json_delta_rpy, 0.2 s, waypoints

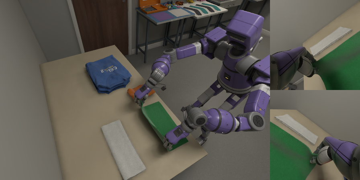R 714 -112 896, 6 0 -100, 100 0 6, 0, tips 19 37 126, 19 53 126, 4 47 125, -12 47 122. L 713 192 898, 6 0 -100, -100 0 -6, 0, tips 16 -42 123, 21 -57 125, 4 -57 125, -12 -52 122. Base. Camera 1061 418 1697, -34 -60 -73, -88 48 2

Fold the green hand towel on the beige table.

{"right": {"position": {"x": 30.8, "y": 0.3, "z": -18.5}, "rotation": {"roll": 0.0, "pitch": -0.5, "yaw": -0.1}, "thumb": {"thumb_x": -0.7, "thumb_y": 28.5, "thumb_z": -11.9}, "index": {"index_x": 0.4, "index_y": -13.9, "index_z": -5.8}, "middle": {"middle_x": 0.8, "middle_y": -6.4, "middle_z": -3.6}}, "left": {"position": {"x": 31.3, "y": 0.4, "z": -18.6}, "rotation": {"roll": 0.0, "pitch": -0.4, "yaw": 0.1}, "thumb": {"thumb_x": 1.0, "thumb_y": -15.1, "thumb_z": -6.3}, "index": {"index_x": -1.0, "index_y": 11.7, "index_z": -4.8}, "middle": {"middle_x": 0.4, "middle_y": 5.6, "middle_z": -2.5}, "ring": {"ring_x": 0.0, "ring_y": 0.1, "ring_z": 0.0}}, "base": {"forward": 0.1, "left": 0.1, "turn_left": 0.0}}
